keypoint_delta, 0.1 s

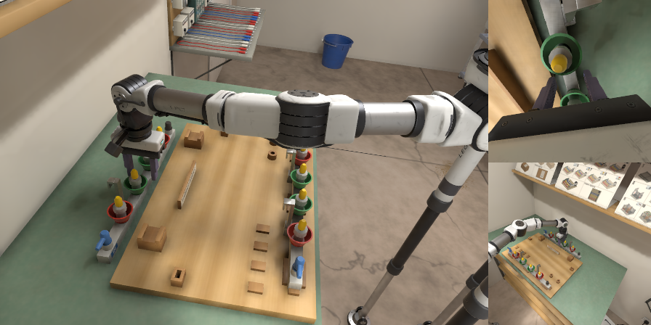R -202 603 655, 0 100 0, -99 0 14, 50. Base. Camera 652, 6 64 77, 100 -9 0

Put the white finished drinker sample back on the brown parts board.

R501518500499501501499500501
